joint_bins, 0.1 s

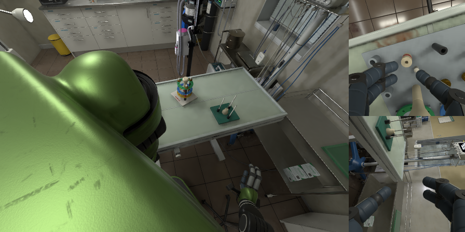R joints -25 -35 144 0 -68 0, 407 -72 198, 90 40 -17, 16 7 99, 49, tips 0 -34 145, 12 33 146, -12 33 146. L joints 99 2 116 29 -93 136, 69 633 93, -2 -3 -100, 69 72 -4, 28, tips 0 23 146, 12 -22 146, -12 -22 147. Torso joints 655. Base. Head 52 57. Camera 74 57 812, 34 43 -83, 79 -62 0

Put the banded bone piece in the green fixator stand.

128 128 128 128 128 128 100 128 128 128 128 128 128 128 128 128 128 128 127 128 129 128 57 128 128 128 128 128 128 128 128 128 128 128 128 128 128 128
